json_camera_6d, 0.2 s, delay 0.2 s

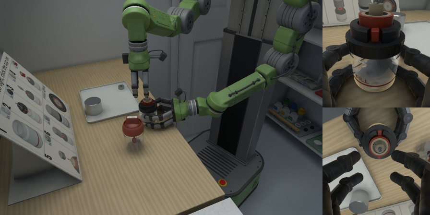R -71 -63 847, 1 82 57, 5 57 -82, 42, tips 18 -29 147, 18 29 146, -18 29 146, -18 -29 146. L -47 25 904, -99 14 6, -4 -57 82, 57, tips 18 35 145, 18 -39 147, -18 -39 147, -18 35 145. Base. Camera 571, -1 -82 -58
{"right": {"position": [-0.071, -0.063, 0.847], "rotation": [0.999, -0.038, 0.031, 0.047, 0.565, -0.824], "gripper": 0.042, "thumb": [0.018, -0.029, 0.147], "index": [0.018, 0.029, 0.146], "middle": [-0.018, 0.029, 0.146], "ring": [-0.018, -0.029, 0.146]}, "left": {"position": [-0.047, 0.025, 0.904], "rotation": [-0.152, -0.807, -0.571, -0.036, -0.573, 0.819], "gripper": 0.057, "thumb": [0.018, 0.035, 0.145], "index": [0.018, -0.039, 0.147], "middle": [-0.018, -0.039, 0.147], "ring": [-0.018, 0.035, 0.145]}, "base": [0.000, 0.000, 0.000]}

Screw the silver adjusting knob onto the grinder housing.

{"right": {"position": [-0.116, -0.109, 0.909], "rotation": [0.956, -0.177, 0.232, 0.292, 0.545, -0.786], "gripper": 0.042, "thumb": [0.018, -0.030, 0.147], "index": [0.018, 0.029, 0.146], "middle": [-0.018, 0.029, 0.146], "ring": [-0.018, -0.029, 0.146]}, "left": {"position": [-0.047, 0.025, 0.905], "rotation": [-0.150, -0.806, -0.573, -0.037, -0.575, 0.818], "gripper": 0.042, "thumb": [0.018, 0.003, 0.135], "index": [0.018, 0.008, 0.129], "middle": [-0.018, 0.008, 0.128], "ring": [-0.018, -0.009, 0.128]}, "base": [0.000, 0.000, 0.000]}
